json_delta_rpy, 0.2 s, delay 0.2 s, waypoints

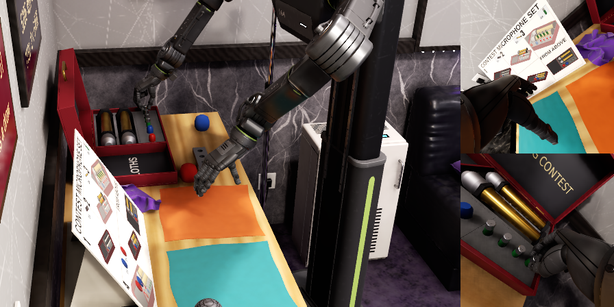R 378 -530 52, 0 0 -100, 98 -18 0, 7, tips 12 29 104, 20 49 105, 5 49 105, -8 36 47, -19 35 42. L 416 225 177, 0 0 -100, -100 0 0, 81, tips 13 10 103, 18 -89 104, 3 -90 105, -11 -90 102, -24 -88 86. Base. Camera 883 1353 911, -35 -81 -47, -92 39 3

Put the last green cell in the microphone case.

{"right": {"position": {"x": 0.1, "y": -0.2, "z": 1.1}, "rotation": {"roll": 0.0, "pitch": 0.2, "yaw": -0.1}, "grip": 0.19, "thumb": {"thumb_x": -0.2, "thumb_y": -5.3, "thumb_z": 0.1}, "index": {"index_x": -0.3, "index_y": 5.3, "index_z": 0.0}, "middle": {"middle_x": 0.0, "middle_y": 5.1, "middle_z": 0.1}, "ring": {"ring_x": -0.2, "ring_y": -1.6, "ring_z": 0.8}, "little": {"little_x": 0.5, "little_y": -0.9, "little_z": 0.8}}, "left": {"position": {"x": 0.1, "y": 0.9, "z": -0.3}}, "base": {"forward": 0.6, "left": -0.4, "turn_left": 0.0}}
